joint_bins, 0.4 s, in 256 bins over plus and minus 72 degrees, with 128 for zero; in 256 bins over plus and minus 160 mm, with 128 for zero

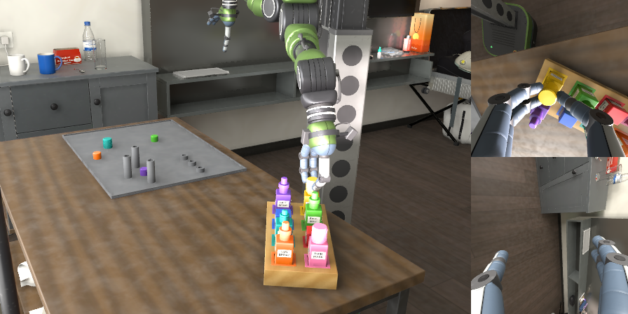R joints 66 -17 125 0 -109 0, 225 -539 275, 26 -58 -77, 31 -71 63, 126, tips 0 -75 146, 12 74 147, -12 74 147. L joints 83 -2 87 -8 -56 -163, 118 605 112, 2 -19 -98, -12 97 -19, 18, tips 0 18 144, 12 -18 146, -12 -17 146. Torso joints 831. Base. Camera 430 1627 574, -12 -92 -36, -99 12 2

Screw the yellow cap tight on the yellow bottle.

128 128 128 128 128 128 255 128 128 128 128 128 128 128 128 128 127 128 129 115 121 160 48 128 143 133 128 115 132 128 115 132 128 128 128 128
